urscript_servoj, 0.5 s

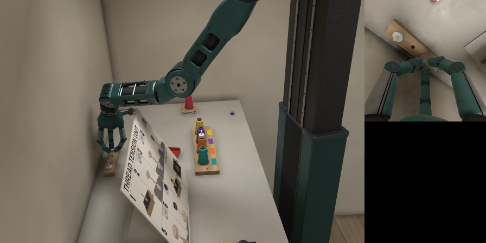R joints 29 28 52 -34 -59 -108, 497 -278 77, 10 4 -99, -6 100 4, 13, tips 0 -15 153, 13 8 153, -13 8 153. Torso joints 835. Base. Camera 426 949 822, -14 -87 -48, -98 19 -6
servoj([0.5078, 0.4965, 0.9146, -0.5879, -1.0271, -1.8926])
rq_move(232)
set_thumb([0.000, -0.015, 0.153])
set_index([0.013, 0.008, 0.153])
set_middle([-0.013, 0.008, 0.153])
set_torso([0.835])
set_base([0.000, 0.000, 0.0000])

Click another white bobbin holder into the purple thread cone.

servoj([0.4895, 0.5874, 0.6513, -0.6637, -0.8977, -1.7519])
